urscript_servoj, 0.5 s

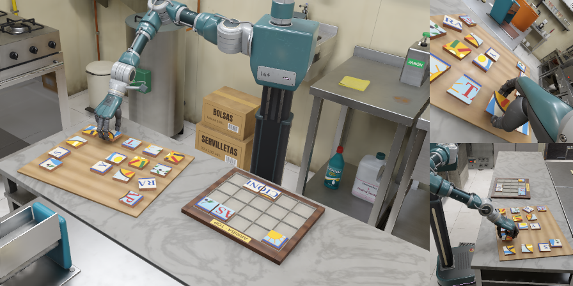R joints 75 113 -109 110 75 -21 12, 317 -519 35, 0 0 -100, 99 -13 0, 49, tips 15 15 124, 23 80 125, 7 80 125, -10 40 64, -21 40 57. Torso joints 764. Base. Camera 1572 273 897, -82 -26 -52, -34 94 6
servoj([1.3127, 1.9797, -1.9064, 1.9217, 1.3159, -0.3595, 0.2065])
rq_move(124)
set_thumb([0.015, 0.015, 0.124])
set_index([0.023, 0.080, 0.125])
set_middle([0.007, 0.080, 0.125])
set_ring([-0.010, 0.040, 0.064])
set_little([-0.021, 0.040, 0.057])
set_torso([0.764])
set_base([0.000, 0.000, 0.0000])

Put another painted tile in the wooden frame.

servoj([1.3225, 1.9618, -1.8202, 2.1101, 1.3059, -0.4696, 0.1374])
rq_move(164)
set_thumb([0.016, 0.030, 0.123])
set_index([0.023, 0.071, 0.125])
set_middle([0.006, 0.071, 0.124])
set_ring([-0.009, 0.040, 0.058])
set_little([-0.021, 0.040, 0.053])
set_torso([0.765])
